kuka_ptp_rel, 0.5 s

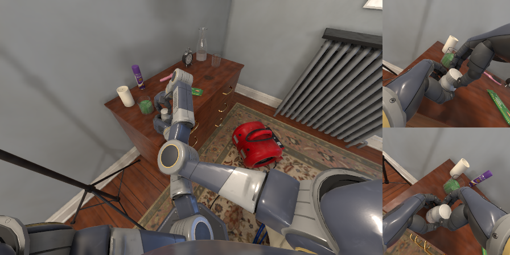R joints -46 71 63 57 -28 -81 -57, 609 70 98, -1 0 -100, 59 81 0, 35, tips 13 19 124, 24 68 126, 5 69 125, -10 40 61, -21 40 54. L joints -84 46 89 82 -105 -28 138, 604 69 58, 89 -23 -40, -26 -97 -2, 45, tips 15 -17 124, 21 -76 125, 4 -77 125, -12 -74 122, -27 -73 110. Torso joints 487. Camera 107 -10 578, 61 -8 -79, -13 -99 0

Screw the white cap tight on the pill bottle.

R: PTP_REL {A1 -4.12, A2 -0.65, A3 0.53, A4 4.08, A5 -5.37, A6 4.56, A7 11.95}
R: GRIP(20.0)
R: SET_thumb({thumb_x 1.5, thumb_y 0.9, thumb_z 0.1})
R: SET_middle({middle_x 0.0, middle_y 1.2, middle_z -0.2})
R: SET_ring({ring_x 0.2, ring_y 1.3, ring_z -2.4})
R: SET_little({little_x -1.1, little_y 0.9, little_z -3.1})
L: PTP_REL {A1 0.00, A2 0.31, A3 0.23, A4 0.36, A5 0.37, A6 0.40, A7 -0.53}
L: GRIP(30.3)
